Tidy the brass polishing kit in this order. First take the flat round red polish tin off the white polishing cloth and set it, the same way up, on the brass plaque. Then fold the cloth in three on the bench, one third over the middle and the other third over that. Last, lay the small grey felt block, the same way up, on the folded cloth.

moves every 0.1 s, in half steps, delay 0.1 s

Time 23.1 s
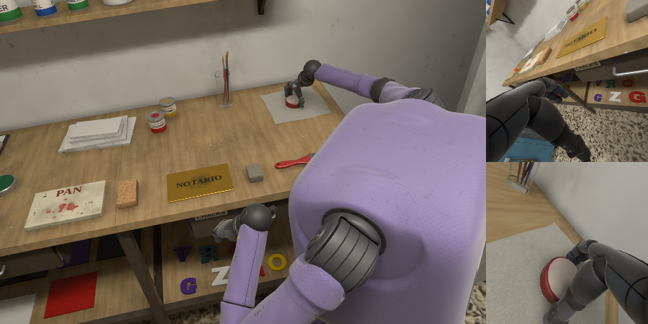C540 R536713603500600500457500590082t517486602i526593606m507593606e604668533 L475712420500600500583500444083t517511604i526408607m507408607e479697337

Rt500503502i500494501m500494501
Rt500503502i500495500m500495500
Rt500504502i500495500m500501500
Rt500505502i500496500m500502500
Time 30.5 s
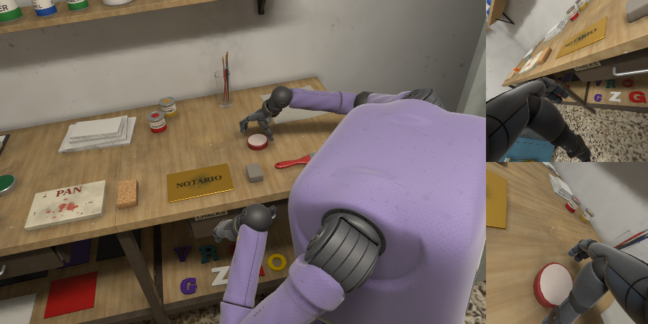C540 R495708537500600500419500558082t517480599i526601601m507601601e589677527 L475712420500600500583500444083t517511604i526408607m507408607e479698337

R501530498
R501516498
hold
hold
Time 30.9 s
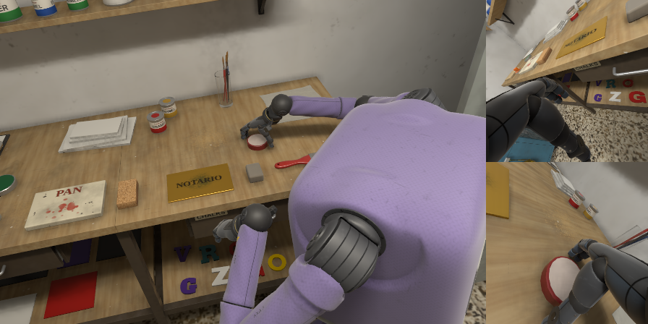C540 R495714537500600500419500558082t517480599i526601601m507601601e589680526 L475712420500600500583500444083t517511604i526408607m507408607e479698337

Rt500503502i500495503m500495503
Rt500504503
Ri500495503m500495503
Ri500495503m500495503
Rt500502501i500495503m500495503
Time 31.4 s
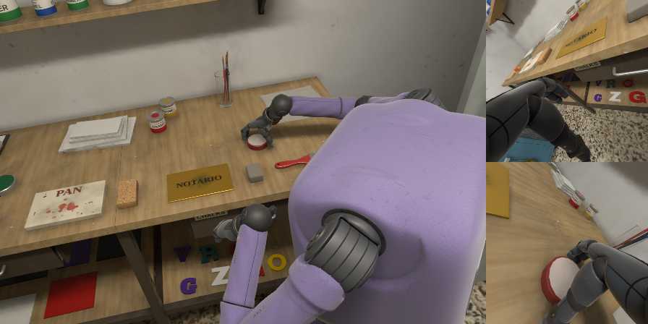C540 R495714537500600500419500558082t517483601i526596604m507596604e589680526 L475712420500600500583500444083t517511604i526408607m507408607e479698337

Rt500505503i500495502m500495502
Rt500506503i500495501m500495501
Rt500507503i500495500m500495500
Rt500506502i500495500m500495500
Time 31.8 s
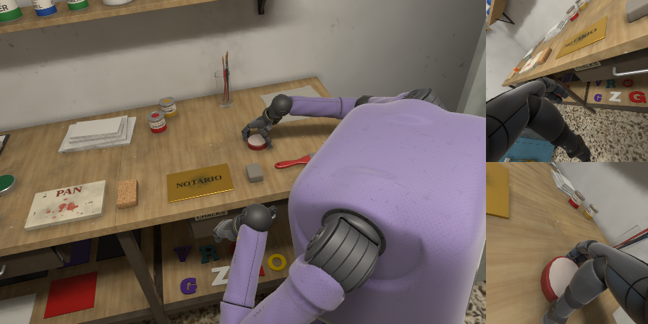C540 R495714537500600500419500558082t517487603i526590607m507590607e589680526 L475712420500600500583500444083t517511604i526408607m507408607e479698337

Ri500495500m500495500
Rt500504501i500495500m500495500
Rt500504501i500495500m500501500
Rt500506501i500498500m500499500
Rt500513503i500493501m500497501
Rt500519503i500488501m500494501
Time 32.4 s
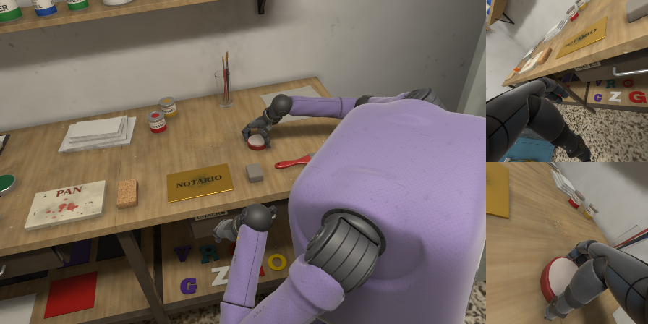C540 R495714537500600500419500558076t517494605i526585606m507586606e589680526 L475712420500600500583500444083t517511604i526408607m507408607e479698337

Rt500519503i500486501m500493501
R503494499t500517502i500486500
R503478499m500492500
R499458497i500485500
R487446486500498500500e477478508
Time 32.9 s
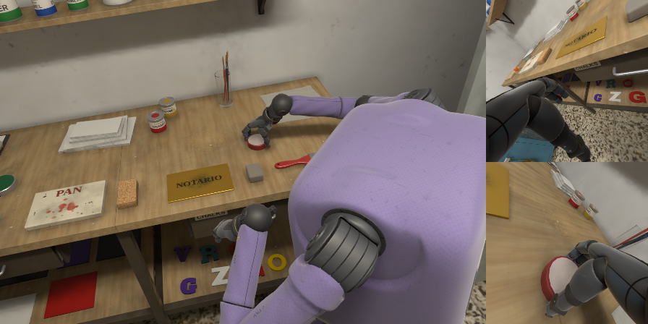C540 R495713537500600500419500558074t517496606i526586607m507586607e589679526 L475712420500600500583500444083t517511604i526408607m507408607e479698337

R473446471500494500500
R452462454500488500500
R439480442500484500500
R435486437500484500500
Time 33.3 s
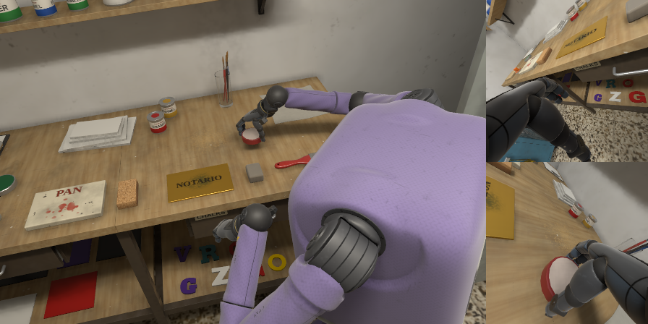C540 R489704532500600500416500555073t517496606i526585607m507585607e582676527 L475712420500600500583500444083t517511604i526408607m507408607e479698337

R435486437502486501500
R433490436502486501500
R433492436500486500500
R435494437500488500500
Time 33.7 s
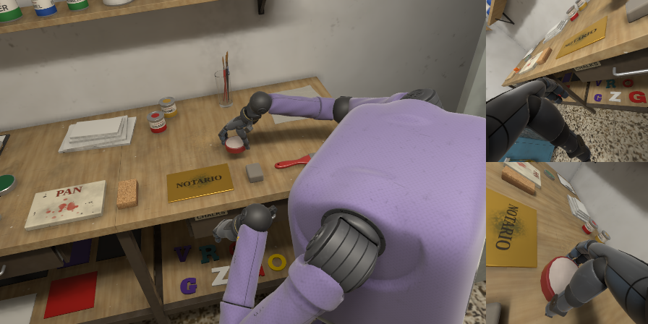C540 R472702517500600500410500543073t517496606i526585607m507585607e564675518 L475712420500600500583500444083t517511604i526408607m507408607e479698338

R435496437500490500500
R435498437499490502500
R435500437501490503500e440480452
R438502439502490501500
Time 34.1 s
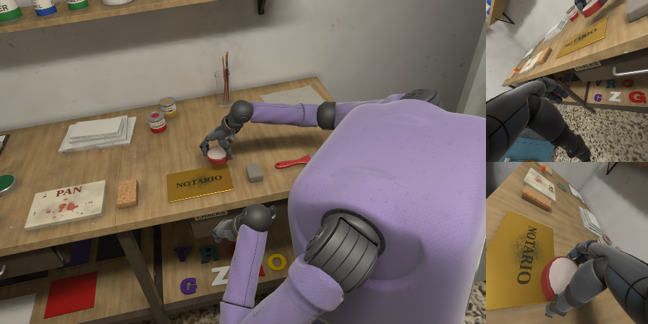C540 R457702503500600500407501536073t517496606i526585607m507585607e550673508 L475712420500600500583500444083t517511604i526408607m507408607e479698337

R442502444500492500500
R456512456500494500500
R471518470
R488526484499498502500t498516502
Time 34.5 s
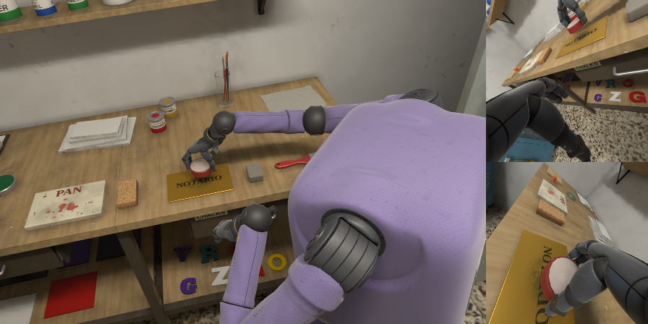C540 R446704493501600500405501531073t517496606i526585607m507585607e542670500 L475712419500600500583500444083t517511604i526408607m507408607e479697337

R497530494
R502530501
R503524499
R503512499
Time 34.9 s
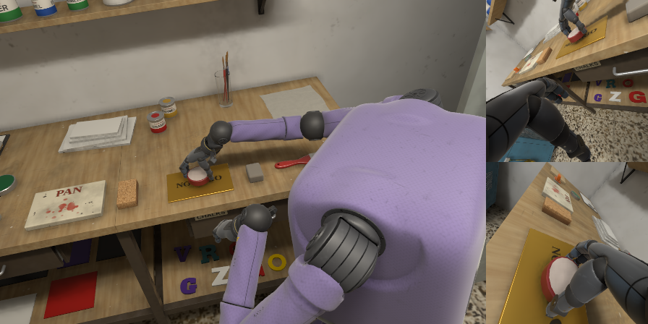C540 R444711491500600500405500530073t516496606i526585607m507585607e541672496 L475712420500600500583500444083t517511604i526408607m507408607e479697337

R503502499
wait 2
Rt500508502i500493501m500496501
Rt500501500i500501500m500501500
Rt500499500i500502500m500502500
Rt500497499i500504500m500504500
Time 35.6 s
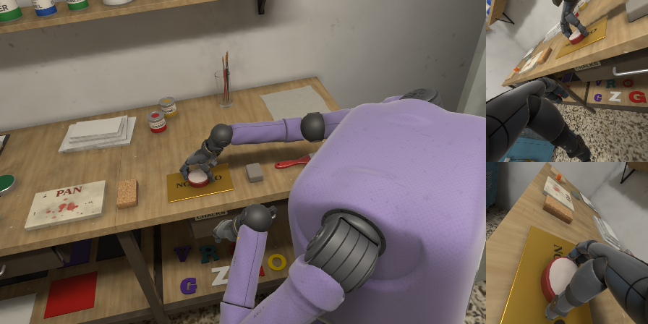C540 R444713491500600500405500530076t516494606i526586607m507586607e541673496 L475712419500600500583500444083t517511604i526408607m507408607e479697337

Rt500493498i500510498m500510498
Rt501490495m500511497
Rt501493497i500506498m500506498
Rt501497498
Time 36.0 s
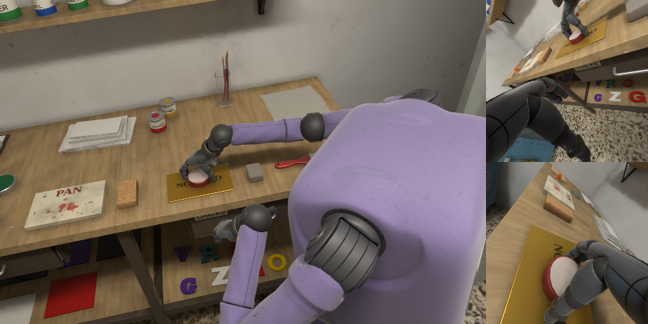C540 R444713491500600500405500530082t516488604i526595605m507595605e541673496 L475712420500600500583500444083t517511604i526408607m507408607e479697337

R503488499
R503476499
R503462499
R504454500
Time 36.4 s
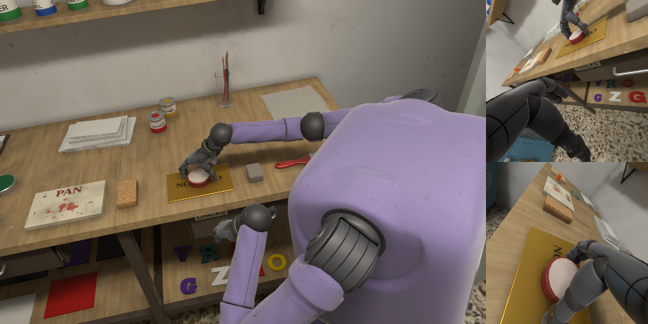C540 R444711491500600500405500530082t517485602i526596604m507596604e541672496 L475712420500600500583500444083t517511604i526408607m507408607e479697337

R504456500
R503466499
R503478499
R503488499
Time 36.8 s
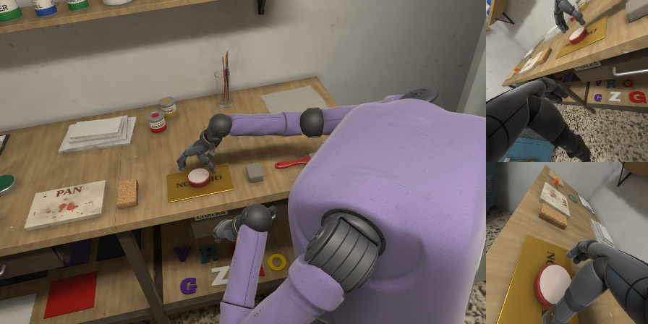C540 R444702491500600500405500530082t517485602i526596604m507596604e540669498 L475712420500600500583500444083t517511604i526408607m507408607e479697337

hold
hold
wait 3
R503498502
hold
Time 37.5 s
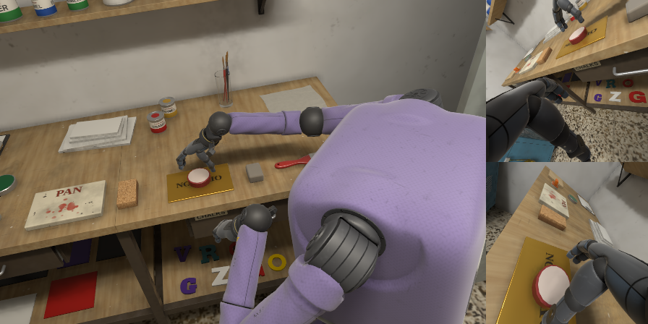C540 R444702491500600500405500530082t517485602i526596604m507596604e540669498 L475712419500600500583500444083t517511604i526408607m507408607e479697337

hold
hold
R519496515500504500500t500510504i500487502m500487502
R535494532500508500500
R552494550500512500500t500509503e539510548
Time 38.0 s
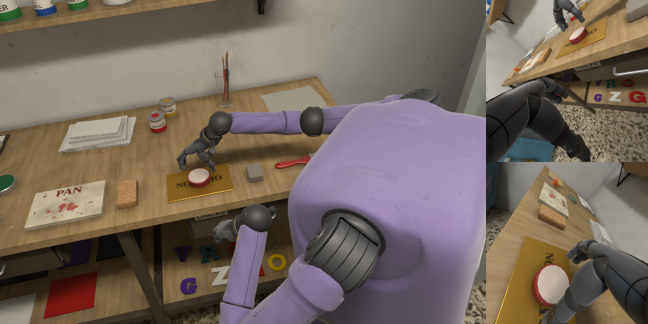C540 R446702494500600500405500532082t517489603i526590606m507590606e543670501 L475712419500600500583500444083t517511604i526408607m507408607e479697337

R564494562500516500500t500506501i500487500m500487500
R570492570500518500500t500504500i500487500m500487500
R571492573500518500500t500505500i500488500m500488500
R573494574500520500500t500513500i500488500m500488500
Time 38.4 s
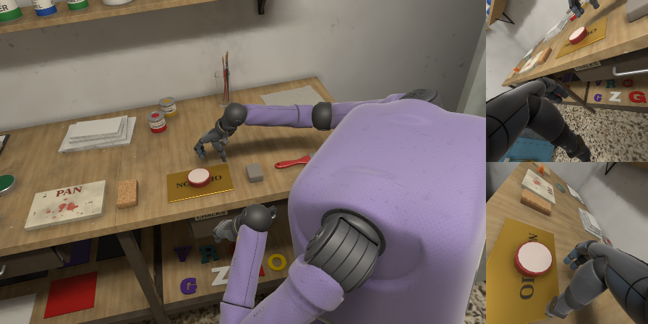C540 R458701505500600500409500542064t517497605i526576606m507576606e552672510 L475712420500600500583500444083t517511604i526408607m507408607e479697337

R573492574500520500500t500513500i500488500m500488500
R574494572500518500500t500512500i500489500m500489500
R574494572501518498500t500511500i500495500m500495500e561498538
R573494574501520498500t500511500i500497500m500497500e561494535
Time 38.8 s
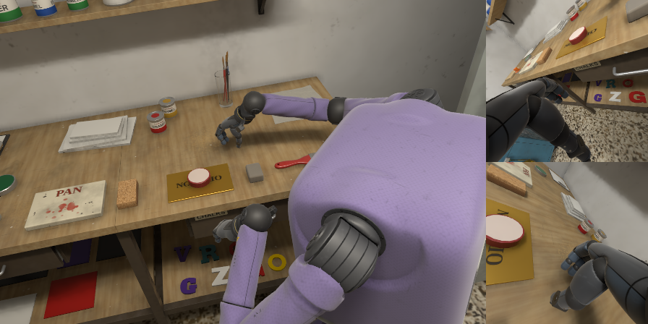C540 R473700522499600500416500554037t517510606i526562606m507562606e566675520 L475712420500600500583500444083t517511604i526408607m507408607e479697337

R571496573500520500500t499500500e561496530
R572498571500518500500t500504499i500494498m500496499
R572498571500518500500t500501500i500499500m500499500
R573500574500520500500t501508499i500496499m500498500
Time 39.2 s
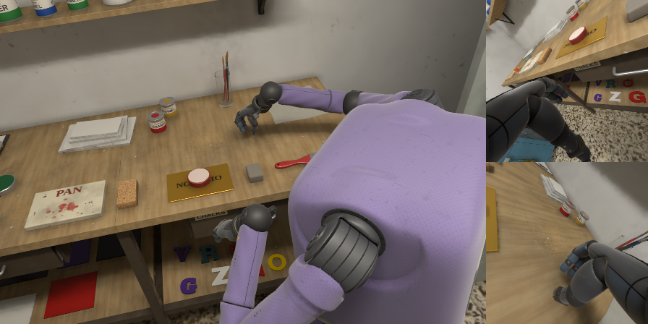C540 R489700538500600500425500566026t517516605i526558606m507558606e580674527 L475712420500600500583500444083t517511604i526408607m507408607e479698338

R573502574500520500500t500504501i500502501m500502501
R571502573500518500500t500505499i500498499m500499500
R572502571500518500500t499500500i500502500m500502500
R572504571500518500500e552482509
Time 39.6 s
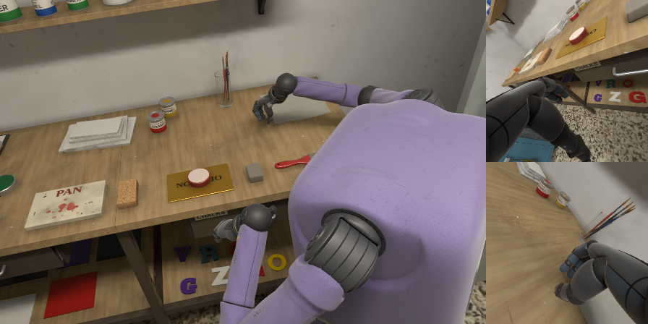C540 R504701554500600500435500576020t517522605i526557606m507557606e594673531 L475712420500600500583500444083t517511604i526408607m507408607e479698338

R571506573500520500500e551480508
R572506571500520500500
R572506571500518500500
R572506571501518498500
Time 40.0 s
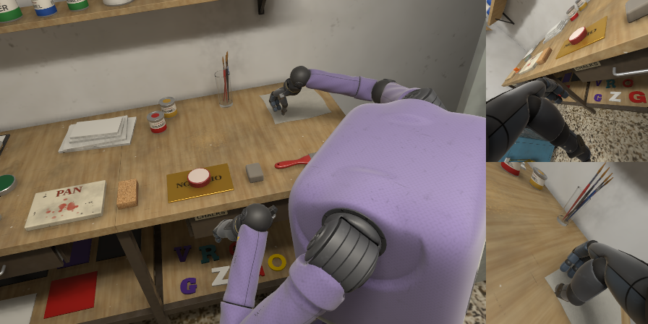C540 R520702571500600500447500585021t517522605i526559606m507559606e606669532 L475712420500600500583500444083t517511604i526408607m507408607e479698337

R570506570501520498500
R570506570500520500500
R566508566502518501500
R552520550502512501500
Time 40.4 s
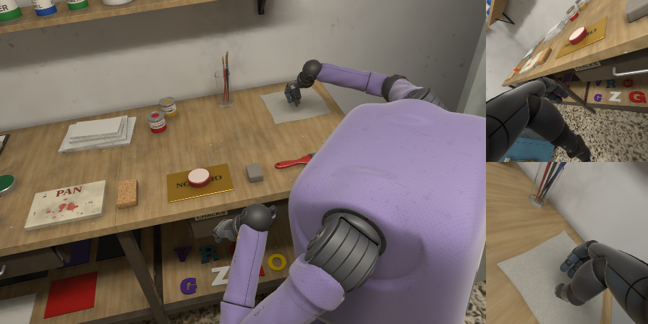C540 R537705589500600500462500592021t516522605i526559606m507559606e615666532 L475712420500600500583500444083t517511604i526408607m507408607e479698337

R533532531500508500500
R515534513
R503530502
R502524497
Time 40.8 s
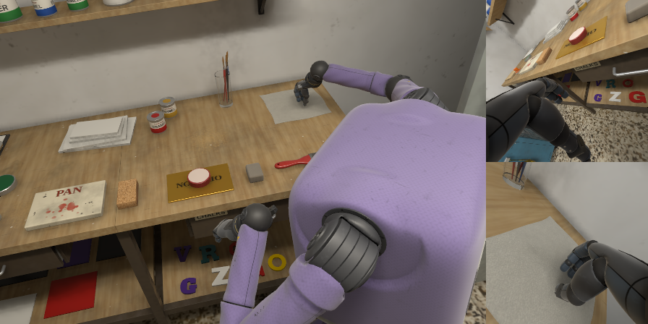C540 R543712595500600500466500594021t516522605i526559606m507559606e615667532 L475712420500600500583500444083t517511604i526408607m507408607e479698337

R500518496
R499508497
R499500497
Rm500500501
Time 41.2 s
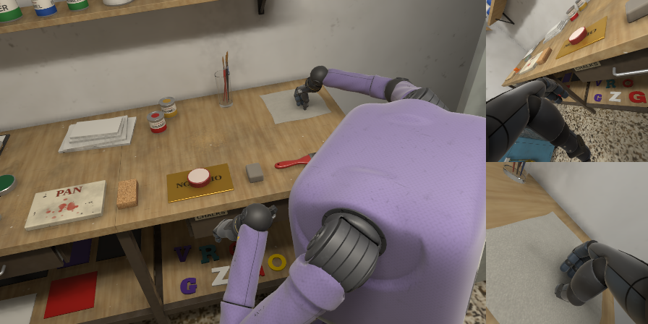C540 R543715595500600500466500594021t516522606i526559606m507559606e615668531 L475712420500600500583500444083t517511604i526408607m507408607e479698337

Rt501500501
hold
R501506498
R501510498
R502512497t502500500
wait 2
R500508477501506498500
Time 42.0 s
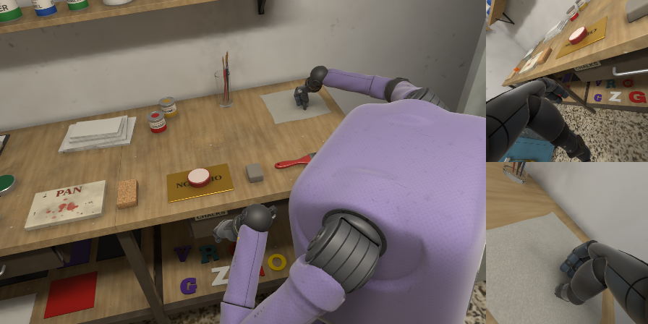C540 R543715595500600500466500594022t516521606i526559606m507559606e615669531 L475712420500600500583500444083t517511604i526408607m507408607e479698337

R498506455501514498500
R498504439500518500500
R499504430500520500500e514500496
R495504428500520500500t502496500
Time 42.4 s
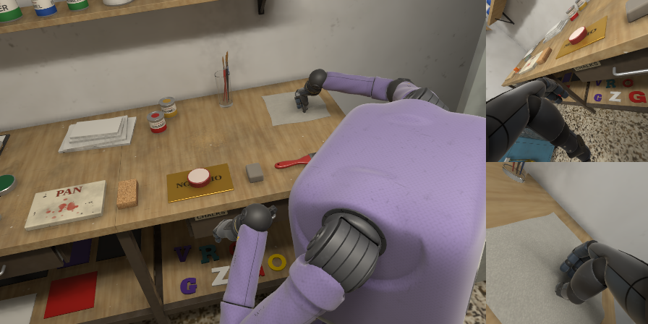C540 R543715588500600500474500597019t517524605i526559606m507559606e617669531 L475712420500600500583500444083t517511604i526408607m507408607e479698337

R492504429498520499500
R488504429498522499500t501496501m500501500
R486504428498522499500t500496501
R483506428498520499500
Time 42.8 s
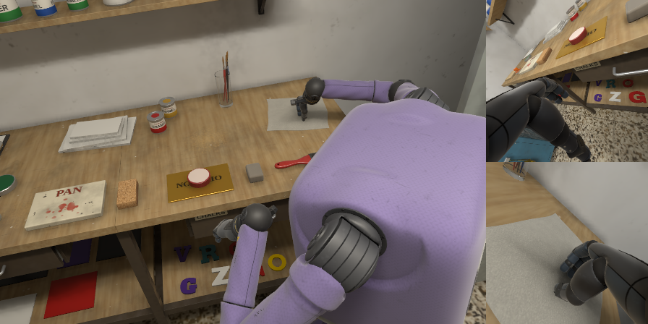C540 R540715572500600501492499600021t518522605i526559606m507559606e617671530 L475712420500600500583500444083t517511604i526408607m507408607e479697337

R482506430498520499500t499496501
R480506431500520500500
R478506434500520500500
R482506443498518499500m500500501
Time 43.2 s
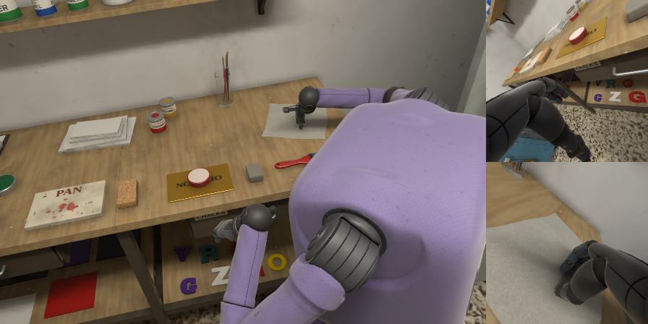C540 R536715558500600501507499600021t517523605i526559606m507559606e610677528 L475712420500600500583500444083t517511604i526408607m507408607e479697337

R486502455498512499500t500495501
R493486473498506499500
R495468488500506500500e483492506
R483458493500514500500t500499500e461490508
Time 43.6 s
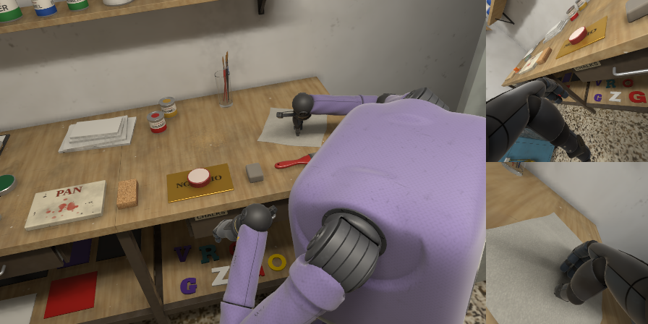C540 R534714551500600500514500599024t517520606i526559607m507559607e606680527 L475712420500600500583500444083t517511604i526408607m507408607e479697337

R468462488500522500500t500502499e439482509
R460468486500526500500t500503499e437450522
R463474488500526500500e443426527
R465478489500528500500e441422522
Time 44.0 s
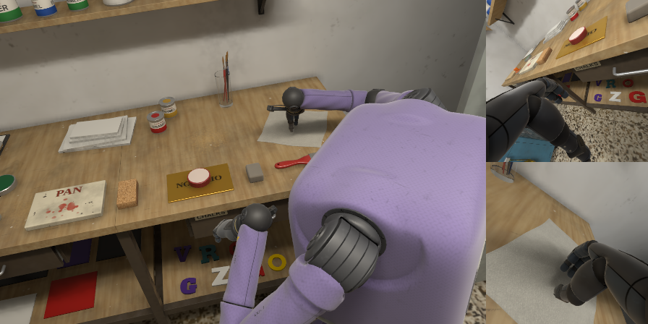C540 R527707549500600500528500596023t517520606i526559607m507559607e596674530 L475712420500600500583500444083t517511604i526408607m507408607e479698337

R461478487499530502500e433428512
R457478487500532500500e428436500
R455482486500532500500e429448491
R455486486500532500500e427460483
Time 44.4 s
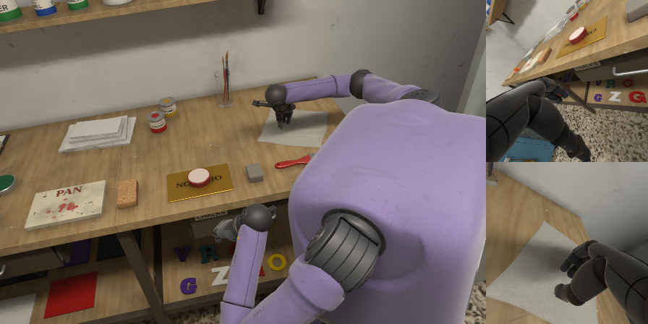C540 R519703547500600500549500587022t517521605i526559607m507559607e582658533 L475712420500600500583500444083t517511604i526408607m507408607e479698337

R455494486500532500500e426472476
R455496486499532502500e426476472
R455500486499532502500e428486465
R457502487500530500500e431492460
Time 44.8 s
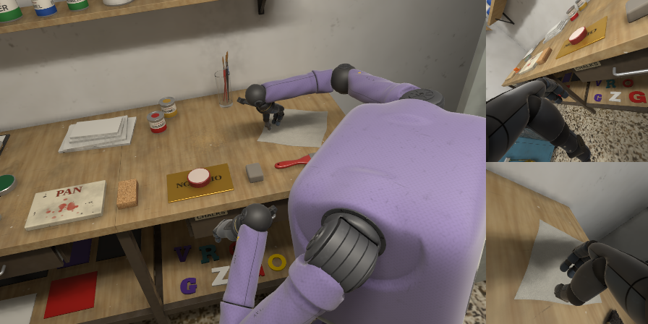C540 R508701544500600500569500572022t517521605i526559607m507559607e567650529 L475712420500600500583500444083t517511604i526408607m507408607e479698337

R461504487500528500500e434492458
R469502489500524500500e447492460
R480500491500516500500e458494469
R488500493500510500500
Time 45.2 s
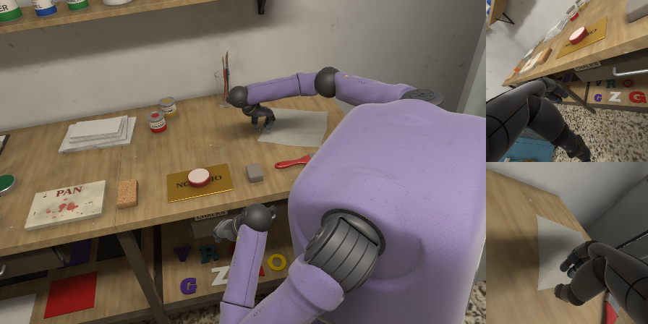C540 R499702542500600500583500556022t517521605i526559607m507559607e554648520 L475712420500600500583500444083t517511604i526408607m507408607e479698337

hold
R501498498
hold
hold
R503512506502502501500t500502500i500498500m500499500
